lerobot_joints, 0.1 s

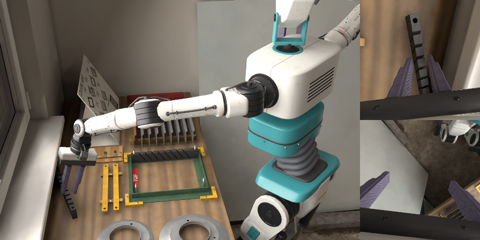R joints 25 121 6 125 -47 98 -147, 256 -358 411, 0 0 -100, 0 100 0, 128. L joints 86 53 -122 50 -89 54 161, 545 618 59, 13 32 -94, 35 87 34, 31. Torso joints 375. Base. Camera -627 1291 1135, 58 -63 -52, -74 -67 -1
{"right_j1.pos": 24.9, "right_j2.pos": 120.9, "right_j3.pos": 6.1, "right_j4.pos": 125.0, "right_j5.pos": -47.5, "right_j6.pos": 98.2, "right_j7.pos": -147.0, "right_grip.pos": 100, "left_j1.pos": 86.1, "left_j2.pos": 53.0, "left_j3.pos": -122.1, "left_j4.pos": 49.6, "left_j5.pos": -88.8, "left_j6.pos": 53.9, "left_j7.pos": 161.0, "left_grip.pos": 24, "t1.pos": 374.6, "forward.pos": 0.0, "left.pos": 0.0, "turn_left.pos": 0.0}

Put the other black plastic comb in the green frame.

{"right_j1.pos": 25.0, "right_j2.pos": 120.9, "right_j3.pos": 6.1, "right_j4.pos": 125.0, "right_j5.pos": -47.5, "right_j6.pos": 98.2, "right_j7.pos": -147.0, "right_grip.pos": 100, "left_j1.pos": 83.0, "left_j2.pos": 50.6, "left_j3.pos": -120.9, "left_j4.pos": 44.7, "left_j5.pos": -86.9, "left_j6.pos": 52.7, "left_j7.pos": 158.7, "left_grip.pos": 24, "t1.pos": 374.6, "forward.pos": 0.0, "left.pos": 0.0, "turn_left.pos": 0.0}
